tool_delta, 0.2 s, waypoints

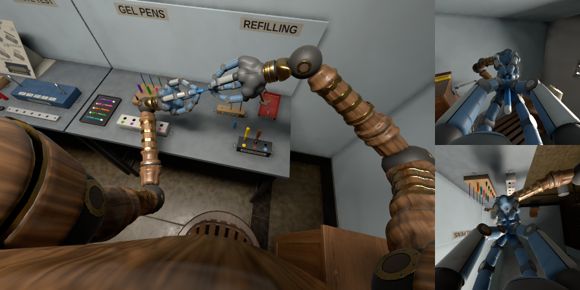R -10 439 471, -85 49 20, -51 -66 -56, 5, tips 0 -12 179, 12 0 179, 0 13 179, -13 0 179. L -85 480 489, 84 -50 -21, -21 -66 73, 6, tips 0 12 179, 13 0 179, 0 -13 179, -13 0 179. Camera 772, 0 88 48, 100 0 0

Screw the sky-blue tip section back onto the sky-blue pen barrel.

R502501502500500460495t500506497i493500496m500491495r507500496 L500500500500500500494t501493496i488498493m501512493r513501493
